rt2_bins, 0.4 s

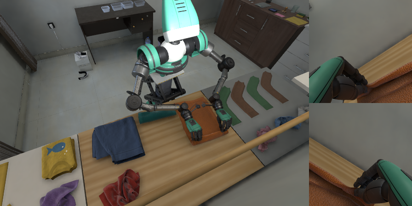R 583 -128 850, 58 -1 -82, 81 -14 57, 0, tips 14 39 125, 22 54 127, 4 52 127, -13 47 122, -28 49 109. L 618 48 852, 55 -19 -81, -80 14 -58, 0, tips 15 -39 126, 22 -52 126, 6 -51 128, -12 -47 122, -27 -49 109. Base. Camera 767 -583 1738, -52 31 -80, 51 86 1

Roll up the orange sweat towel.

0 111 132 116 124 100 128 254 128 128 128 128 128 128 128 128 128 128 128 128 128 128 128 112 131 116 122 99 128 255 128 128 128 128 128 128 128 128 128 128 128 128 128 128 128 128 128 128
